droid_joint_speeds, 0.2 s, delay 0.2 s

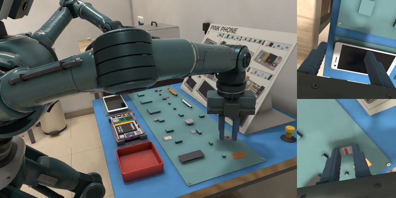R joints 111 40 -123 73 -69 77 -33, 559 -304 27, 0 0 -100, 86 -51 1, 21. L joints 133 40 -127 122 -65 70 66, 370 163 74, 0 0 -100, -1 -100 0, 66. Torso joints 264. Base. Camera 222 -735 376, 26 88 -40, 95 -31 -9

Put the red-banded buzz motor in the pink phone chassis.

[0.34, 0.20, -0.05, 0.79, -0.04, -0.01, 1.13, 0.84, 0.00, 0.00, 0.00, 0.00, 0.00, 0.00, 0.00, 0.40, 0.000, 0.000, 0.000, 0.00]
